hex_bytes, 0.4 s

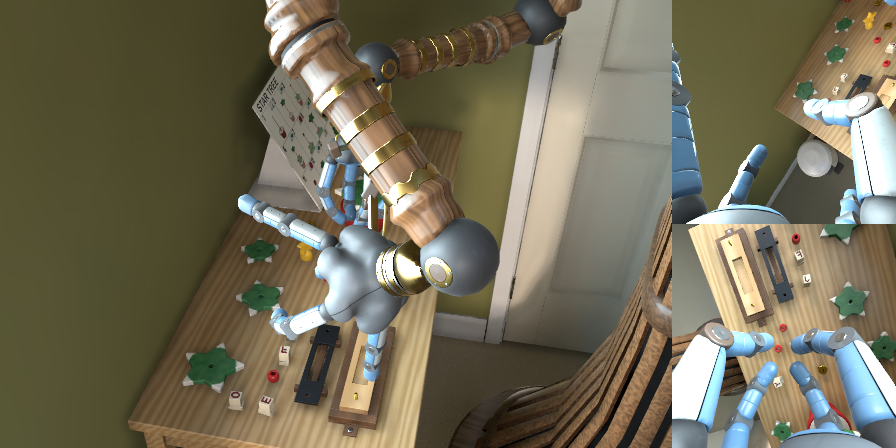R 34 828 1112, -12 93 -34, -24 30 92, 36, tips 0 -31 176, 25 0 174, 0 24 175, -25 0 174. L -43 671 733, -61 63 49, 56 -10 82, 75, tips 0 47 179, 145 0 158, 0 -47 179, -145 0 159. Base. Camera 1034, 0 60 80, 100 0 0

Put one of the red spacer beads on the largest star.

7EF767B1E91484A5ADBD280081F80B80C8008118008128127F68008128008008008008008009E6800800800800800800800800800800800800800800800
